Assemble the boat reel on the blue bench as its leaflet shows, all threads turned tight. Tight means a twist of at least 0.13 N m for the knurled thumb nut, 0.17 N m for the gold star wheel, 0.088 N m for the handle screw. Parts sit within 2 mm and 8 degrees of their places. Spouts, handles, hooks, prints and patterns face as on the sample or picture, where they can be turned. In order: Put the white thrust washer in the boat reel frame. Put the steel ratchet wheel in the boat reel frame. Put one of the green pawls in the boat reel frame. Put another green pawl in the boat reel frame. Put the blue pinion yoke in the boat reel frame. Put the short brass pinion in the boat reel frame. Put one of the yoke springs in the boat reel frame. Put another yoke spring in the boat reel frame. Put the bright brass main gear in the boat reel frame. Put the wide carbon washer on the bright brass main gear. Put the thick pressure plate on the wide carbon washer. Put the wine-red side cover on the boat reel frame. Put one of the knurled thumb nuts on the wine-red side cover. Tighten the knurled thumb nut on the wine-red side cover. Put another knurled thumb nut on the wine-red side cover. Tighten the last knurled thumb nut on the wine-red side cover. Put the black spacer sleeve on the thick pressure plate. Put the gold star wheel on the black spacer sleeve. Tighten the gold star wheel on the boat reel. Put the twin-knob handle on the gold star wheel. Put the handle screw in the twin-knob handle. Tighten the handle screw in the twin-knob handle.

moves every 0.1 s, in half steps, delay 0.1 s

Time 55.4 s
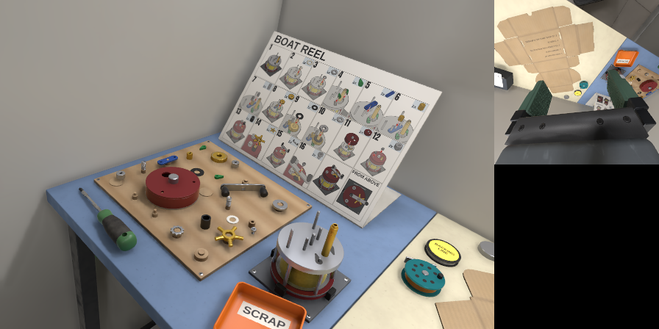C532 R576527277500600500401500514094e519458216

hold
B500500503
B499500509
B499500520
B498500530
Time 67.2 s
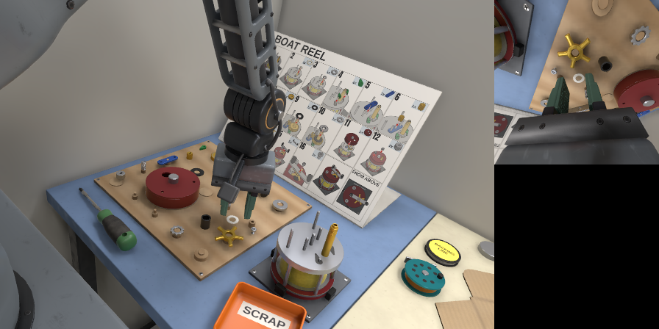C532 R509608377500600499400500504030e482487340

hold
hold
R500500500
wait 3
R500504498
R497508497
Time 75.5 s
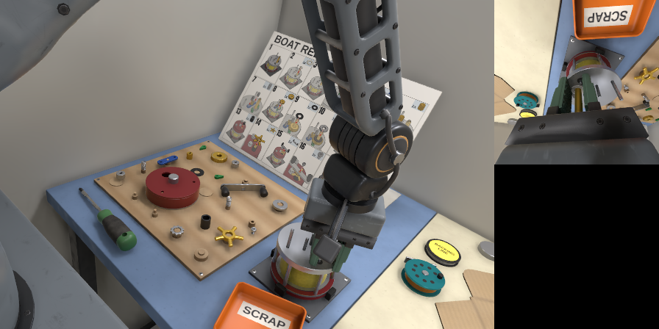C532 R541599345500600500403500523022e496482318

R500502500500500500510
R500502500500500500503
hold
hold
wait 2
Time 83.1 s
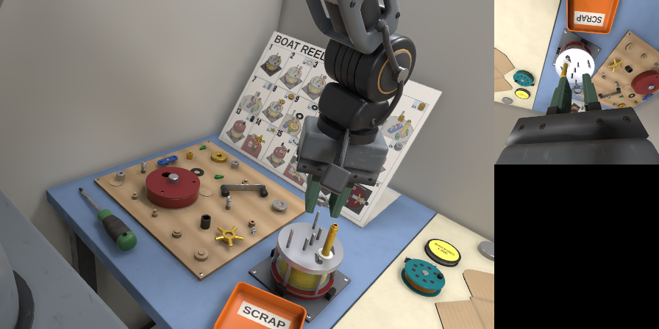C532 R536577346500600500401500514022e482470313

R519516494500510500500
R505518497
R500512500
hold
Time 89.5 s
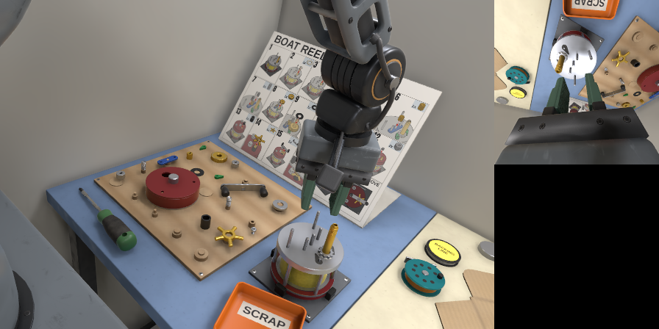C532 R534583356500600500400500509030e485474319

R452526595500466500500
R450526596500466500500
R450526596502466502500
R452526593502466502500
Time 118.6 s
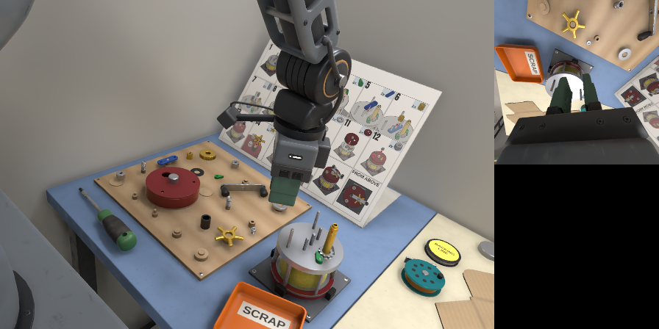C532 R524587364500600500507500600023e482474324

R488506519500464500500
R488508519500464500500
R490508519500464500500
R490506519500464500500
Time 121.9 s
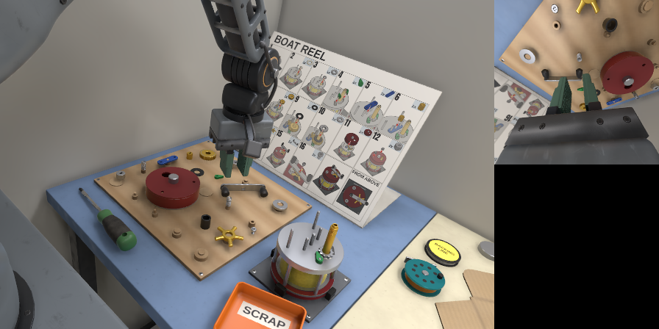C532 R506599394500600500408500462023e477486343

R490506519500464498500
R488506519500462500500
R488508519500462500500
R490508521500464500500
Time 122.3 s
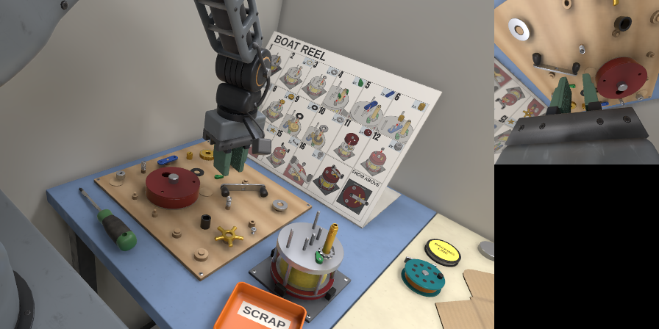C532 R503600397500600500420500440023e476489346

R488508519500464500500
R488506519500464500500
R488506519500464500500
R490506519500464500500
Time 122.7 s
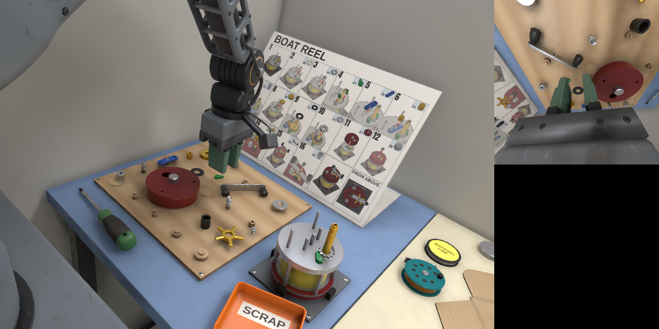C532 R501602402500600500443500418023e475491348

R490508519502462500500
R490508519502462500500
R488506519500464500500
R488506519500464500500
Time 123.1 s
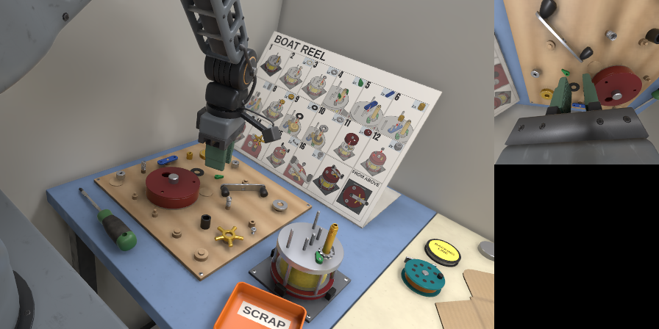C532 R498604407500600500468500405023e473494351

R490506519500466500500
R491510514500472500500
R492512512500476500500
R496516509500484500500
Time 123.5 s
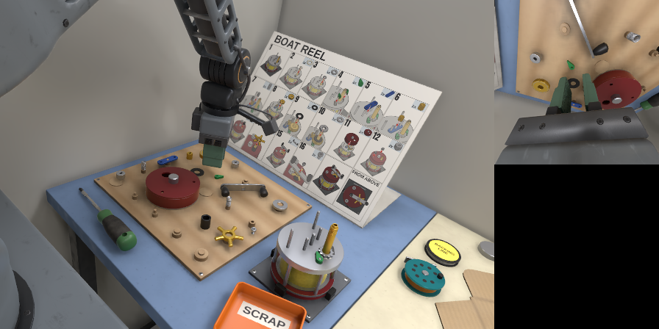C532 R496605410500600500493500400023e472497353

R499518504
R500512500500498502500
R500502500
hold
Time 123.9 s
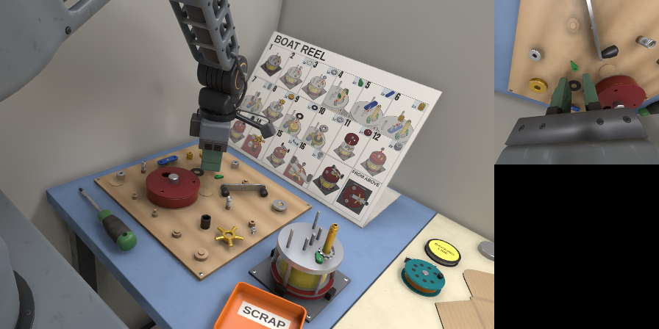C532 R495608412500600500501500400023e472499355

hold
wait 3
R500504500
R500510498
R500518498500498498500
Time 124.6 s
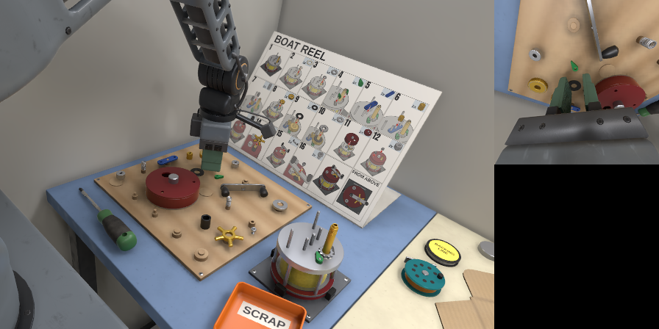C532 R495608412499600500501500400023e473500355

R500522500
R500522500
R500518500
R500512500
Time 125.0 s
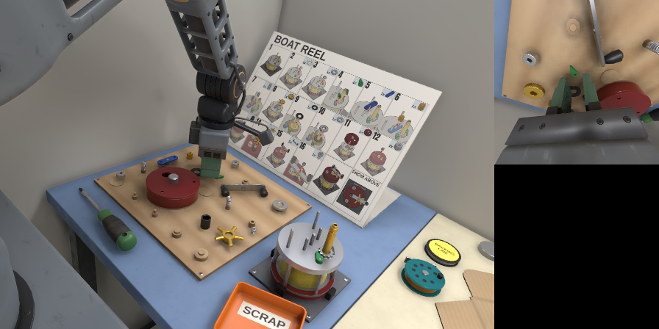C532 R495613411500600500502500400023e473502356

R500506502
hold
hold
R500500498500500500486
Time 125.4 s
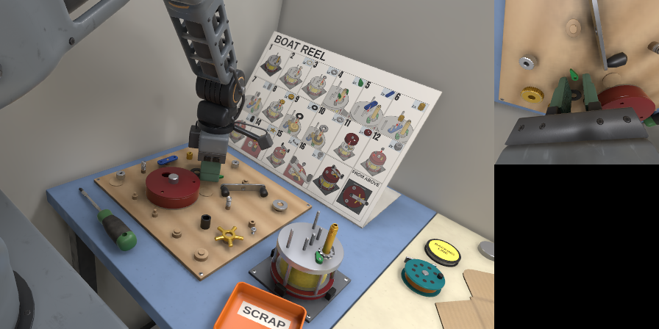C532 R495615412500600500502500400023e473504357

hold
hold
hold
hold
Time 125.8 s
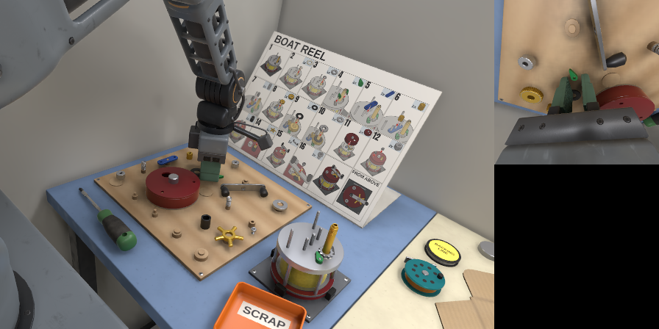C532 R495615411500600500502500400015e473504356

hold
hold
R500500500500500500497
hold
hold
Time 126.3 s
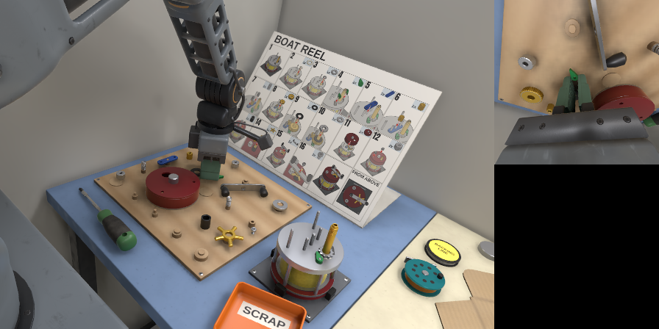C532 R495615411500600500502500400009e473504356

R502492500
R502484500500502500500
R505472495500506500500
R511464485500512500500
R521464475500520500500
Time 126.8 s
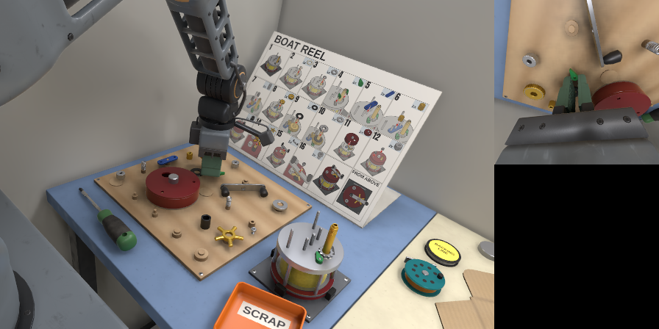C532 R496612411500600500500500400009e473501355

R529472467500528500500
R534476461500534500500
R536474459500536500500
R535474457500536500500
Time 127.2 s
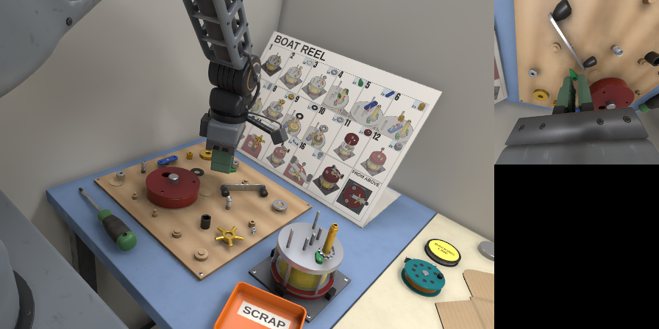C532 R501605404500600500480500402009e475494350

R535474457500536500500
R536474459500536500500
R536474459500536500500
R536476459498536500500
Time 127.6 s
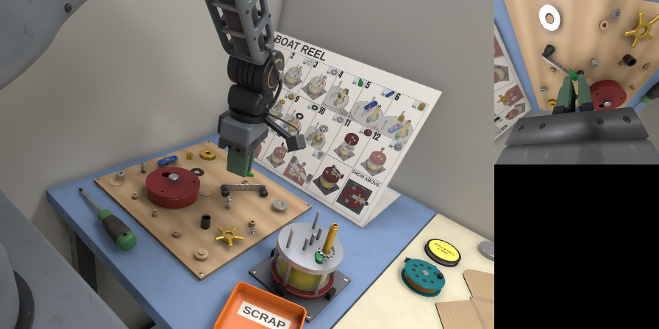C532 R509599395500600501454501411009e479488343

R536474459498536500500
R534474459500536500500
R536474459500536500500
R536474459500536500500
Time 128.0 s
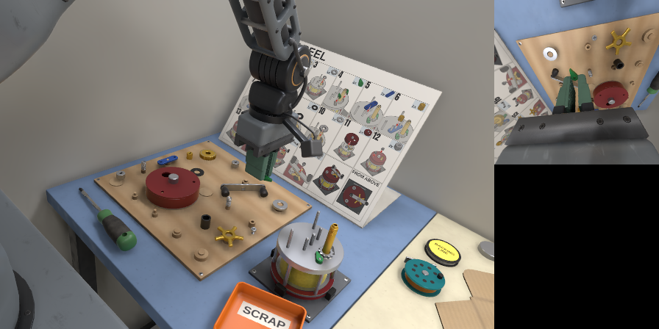C532 R517593386500600500431500428009e481483337

R536474459500536500500
R535476457500536500500
R536474459498536500500
R536474459498536500500
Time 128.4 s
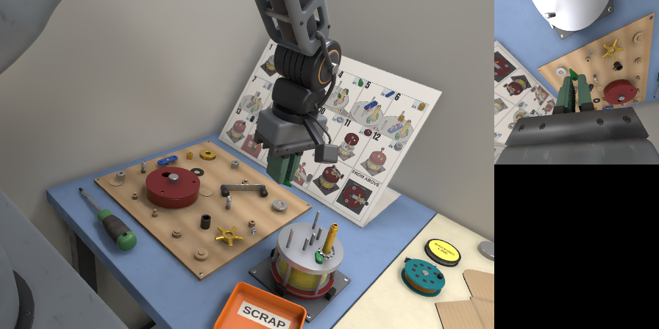C532 R525588377500600501414501450009e483479330

R536474459500536500500
R534474459500534500500
R534474459500534500500
R536476459500536500500
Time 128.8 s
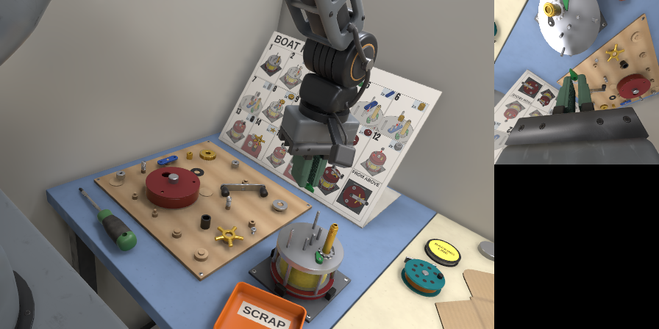C532 R532582369500600500404500472009e485477324

R536476459500536500500
R536476459500536500500
R534486461498534500500
R525526474498524500500
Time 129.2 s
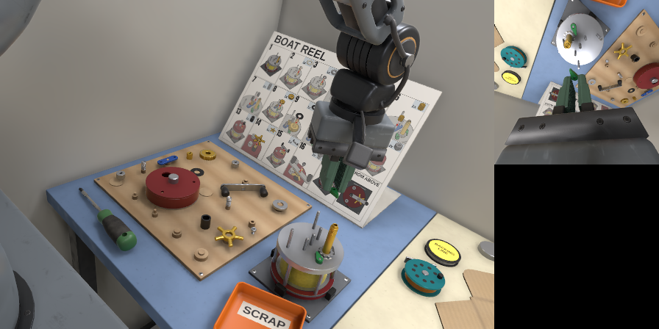C532 R541576359500600501400500502009e486475319

R511568487500512500500
R503578495
R500566498
R500544500
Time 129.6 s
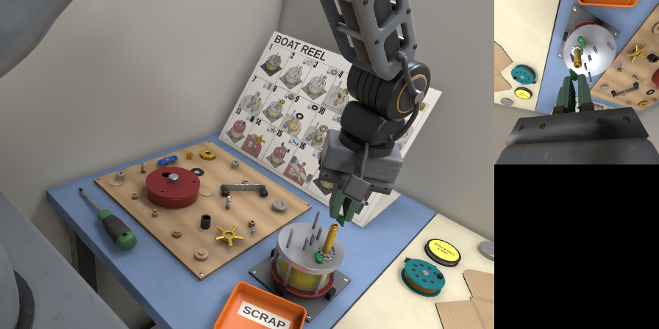C532 R544587355499600500401499514009e492480320

R500526502
R500512500
hold
hold
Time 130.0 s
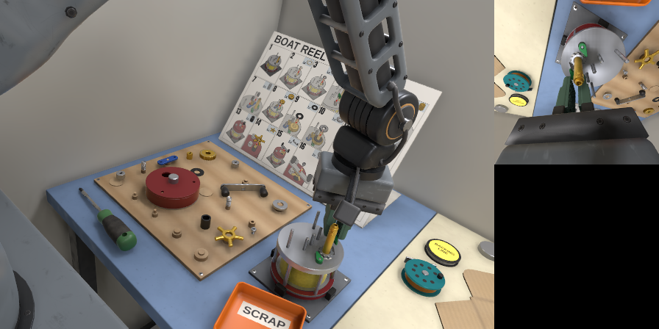C532 R544594355500600500401500514009e495483322

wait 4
R500502502
R500504502
R500506502
R502508500
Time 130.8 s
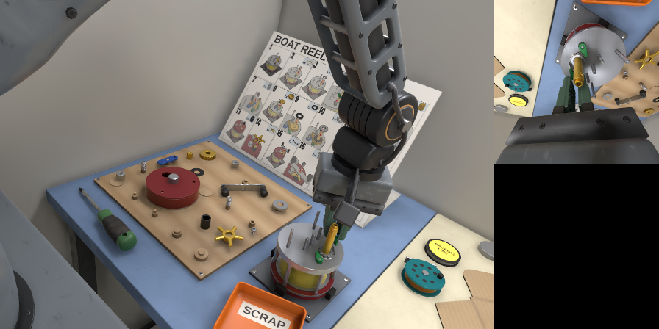C532 R544594355500600500401500514009e495483322

R502510500
R500510500
R500510500
R500510500
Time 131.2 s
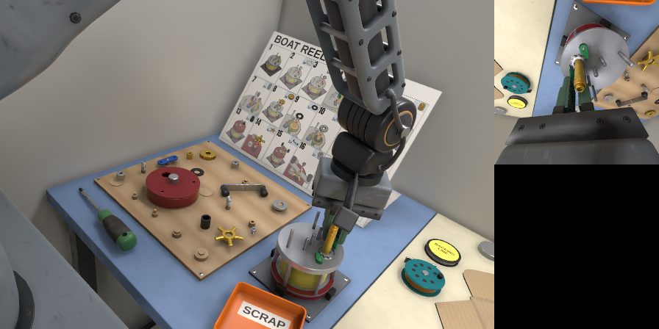C532 R545596355500600500401500514009e496485323

R500508500
R500506500
R500504500
hold
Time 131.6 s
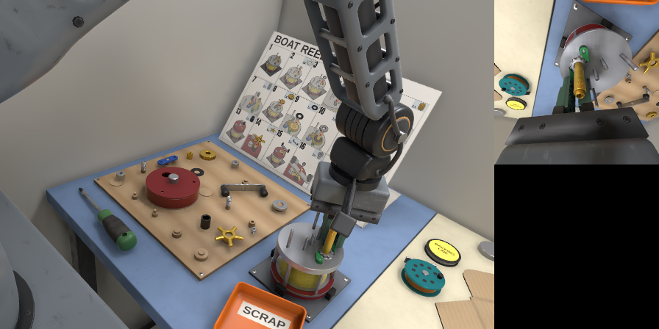C532 R545598355500600500401500514009e497486323

hold
R500500500500500500503
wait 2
R502500500
hold
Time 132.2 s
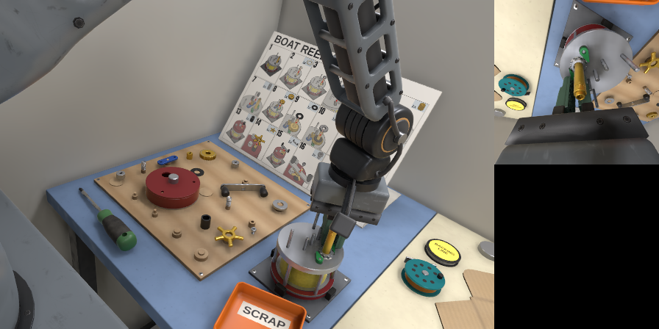C532 R545599355500600500401500514009e497486323

hold
hold
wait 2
R500492500
R500484500
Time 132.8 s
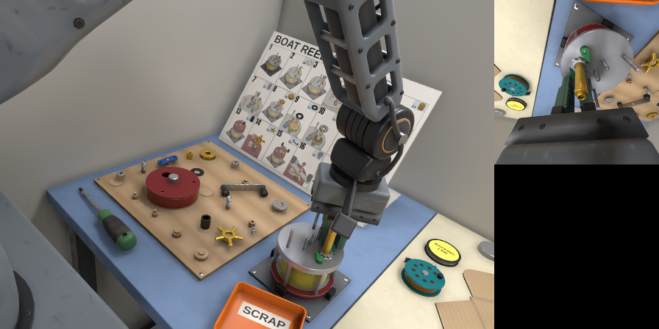C532 R545599355500600500401500514012e497486323

R498472500
R498460500
R500450500
R497448503500498500500
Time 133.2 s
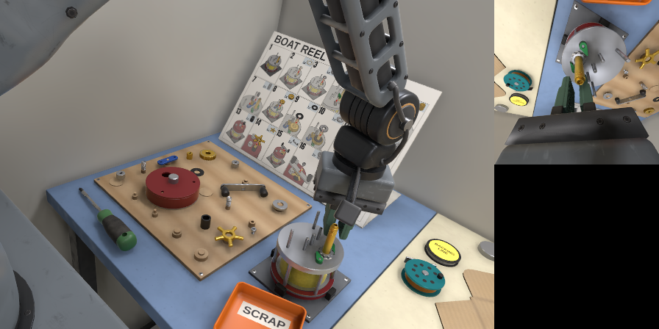C532 R545593355500600500401500514012e494483322

R479462517500492500500
R459478536500484500540
R441500555500476500540
R427516566500472500540
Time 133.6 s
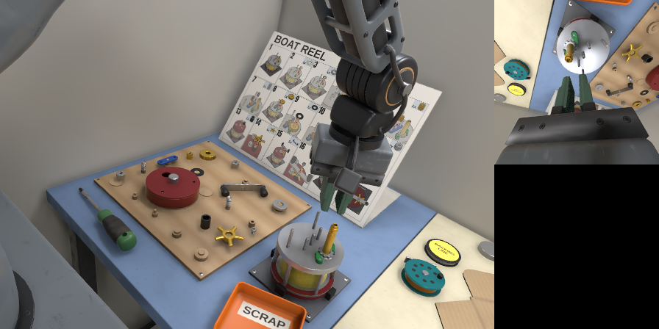C532 R540584359500600500400500508012e489478321

R421524569500470500540
R421524569500470500540
R422524571500470500537
R420524572500470500500
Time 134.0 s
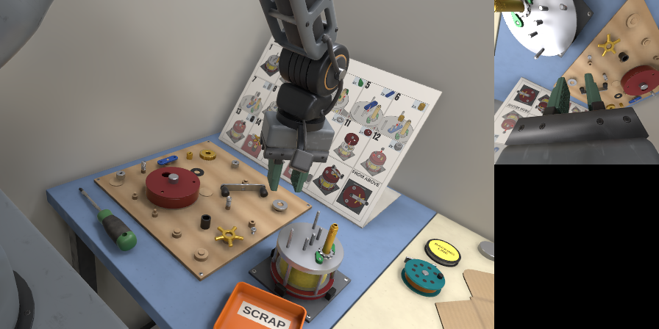C532 R523588374500600500401500485033e482478329

R420524572500470502500
R421522569500470502500
R423524569500470500500
R422524571502470500500
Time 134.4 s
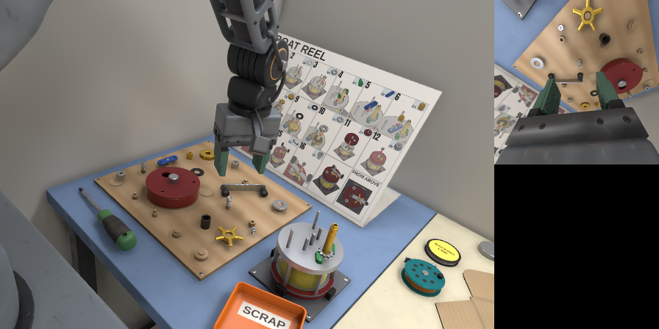C532 R506594389500600499407500463061e476482339

R422522571502470502500
R421522569500470502500
R423524569500472500500
R425524566500472500500
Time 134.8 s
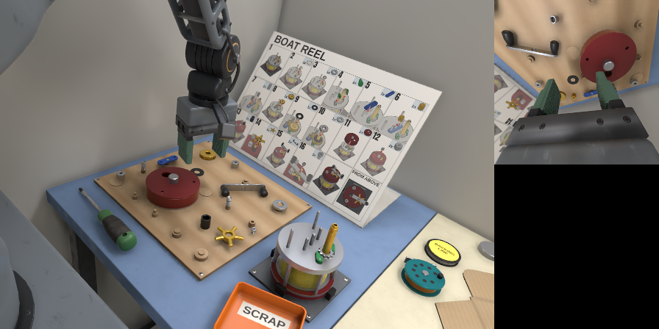C532 R488599405500600500418500443061e468488349

R437524555502476500500
R454524541502482502500
R475522524500490502500
R490520510500496500500
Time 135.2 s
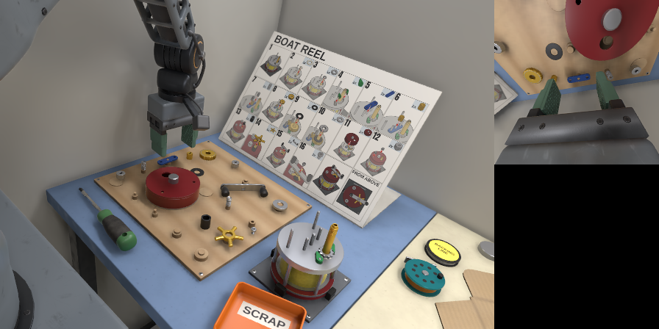C532 R475604416501600500429500430061e461496356

hold
hold
R500500500
hold
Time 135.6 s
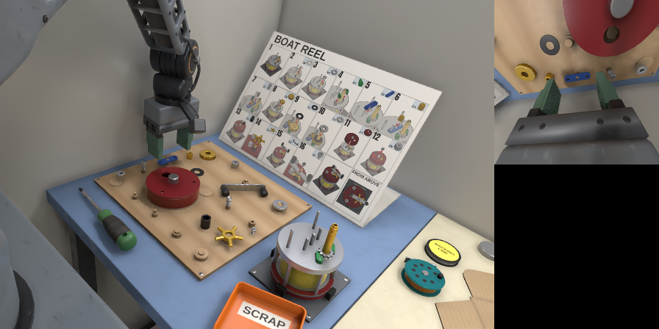C532 R473607418500600500431500428061e460498358

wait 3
R502504498
R502510498
R500518500
R500520500
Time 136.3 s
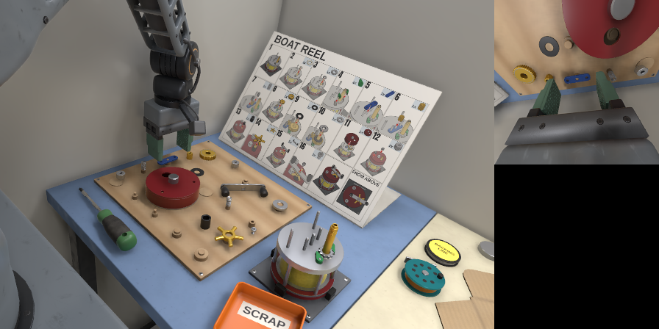C532 R473608418500600500431500428061e461499358

R500520500500498500500
R500518500
R500512500
R500506500
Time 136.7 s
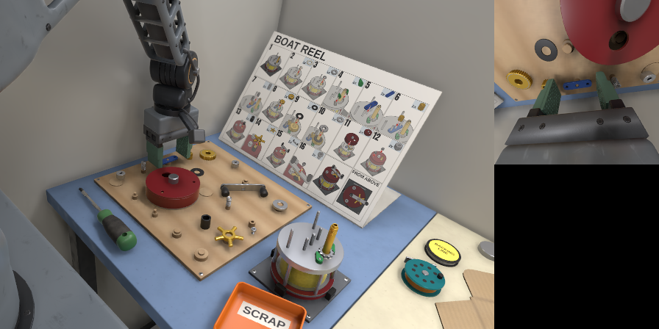C532 R473612418500600500432500427061e461502359

hold
R500502500
R500500500500500500482
R500500500
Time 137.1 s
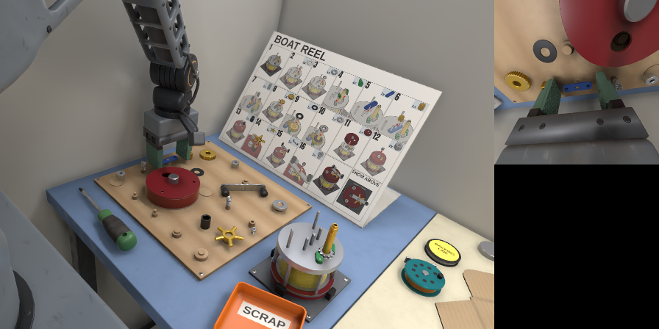C532 R473613418500600500432500427061e461502360

hold
hold
hold
hold
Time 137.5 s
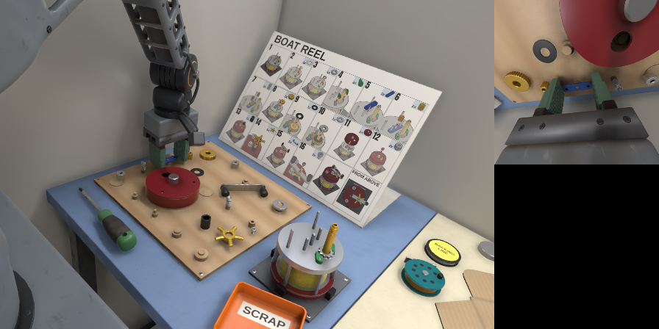C532 R473613418500600500432500427048e461503360

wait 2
R500492500
R502480500
R503464495
R508454490
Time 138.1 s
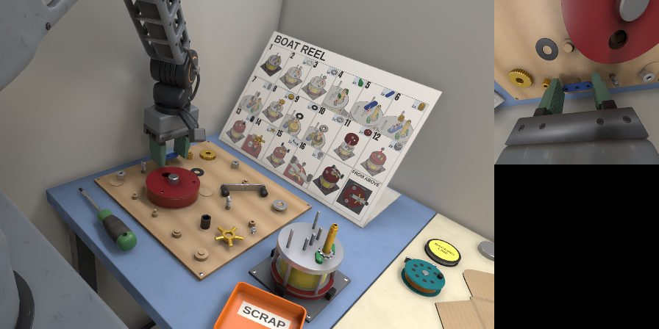C532 R473611418500600500432500427048e461501359

R526456471
R548466450
R563474434
R567478427
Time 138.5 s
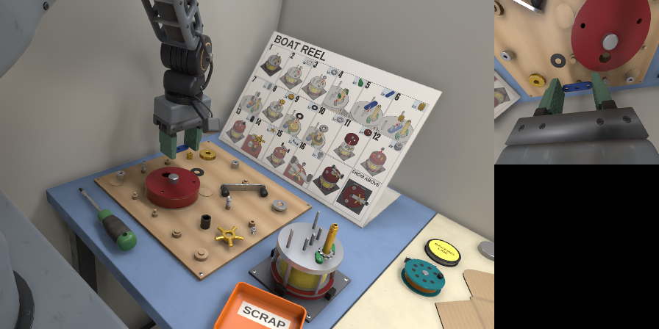C532 R481602410500600500432500427048e463492353

R569480427
R569478427
R569478427
R569480427
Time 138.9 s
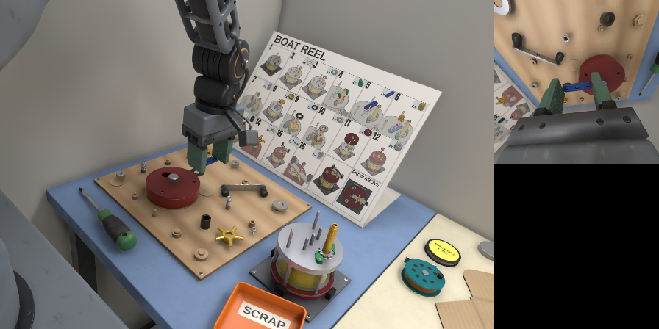C532 R496597394500600500432500427048e471484344

R569480427
R569478427
R569478427
R569480427
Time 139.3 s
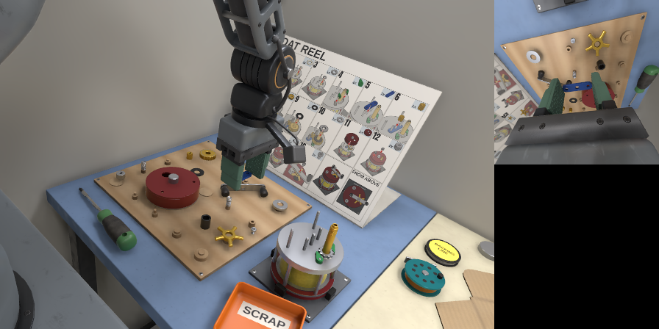C532 R511592378500600500432500427048e477479334

R569480427
R569478427
R568478429
R563482432
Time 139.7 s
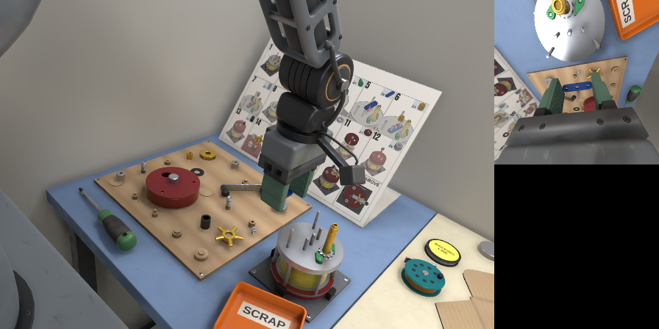C532 R527588362500600500432500427048e483475324

R553494445
R540508460
R520518479
R505518495
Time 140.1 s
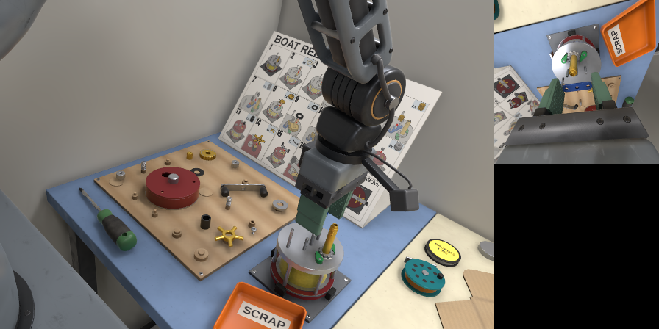C532 R537587351500600500432500427048e488475318

R500510500
hold
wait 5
R500502500
R502506500
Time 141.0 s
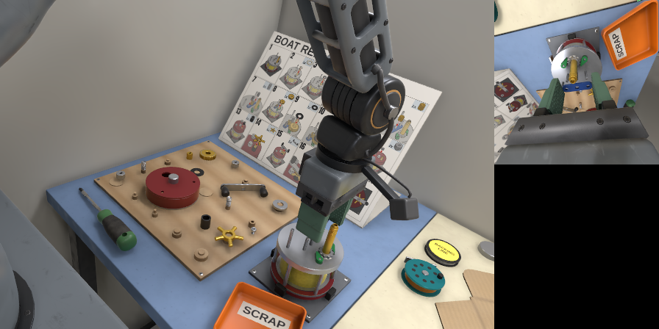C532 R537589351500600500432500427048e489477319

R502508500
R502510502
R500510502
R500510500
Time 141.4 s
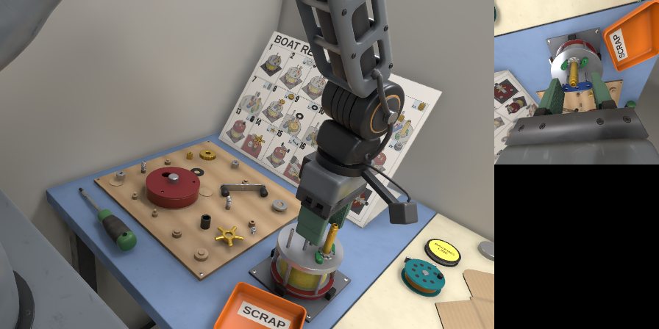C532 R538591351500600500432500427048e490478319

R500510500
R500510500
R500510500
R500510500
